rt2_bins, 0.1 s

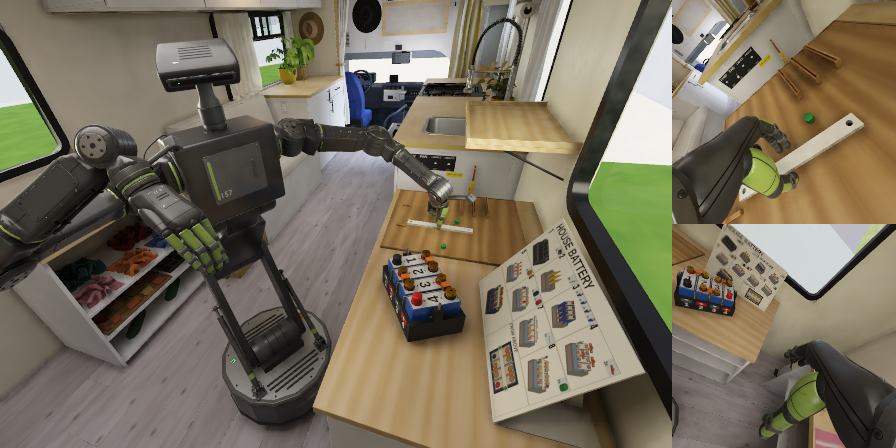R 381 -210 382, 0 -1 -100, 92 39 0, 96, tips 15 -12 123, 21 106 124, 4 106 125, -13 107 122, -28 104 102. L 372 640 31, -1 -1 -100, 48 -87 0, 36, tips 15 -21 124, 24 -72 126, 6 -73 125, -10 -40 66, -21 -39 60. Base. Camera 899 -279 726, -66 50 -56, 64 76 -7

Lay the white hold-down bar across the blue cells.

0 128 128 128 128 128 128 0 128 128 128 128 128 128 128 128 128 128 128 128 128 128 128 128 129 126 128 128 128 158 128 128 128 128 128 128 128 128 128 128 128 128 128 128 128 128 128 128
